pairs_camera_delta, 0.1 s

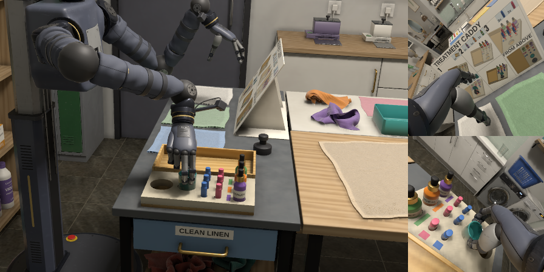R -43 104 1400, -4 93 36, 4 36 -93, 41, tips 14 18 124, 24 74 125, 6 74 125, -10 43 56, -22 42 51. L 80 -291 2018, -4 93 38, -99 -8 9, 96, tips 15 12 123, 21 -106 124, 4 -106 125, -12 -107 122, -28 -104 102. Base. Camera 689, 4 -93 -38

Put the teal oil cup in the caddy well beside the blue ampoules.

R: position x=-1 y=+6 z=+3 grip=-15 thumb thumb_x=+1 thumb_y=+13 thumb_z=-2 index index_x=-1 index_y=-6 index_z=-1 middle middle_x=+0 middle_y=-6 middle_z=-1 ring ring_x=+0 ring_y=-1 ring_z=+0 little little_x=+1 little_y=-1 little_z=+0 | L: position x=+0 y=+0 z=+0 | base forward=+0 left=+0 turn_left=+0.0
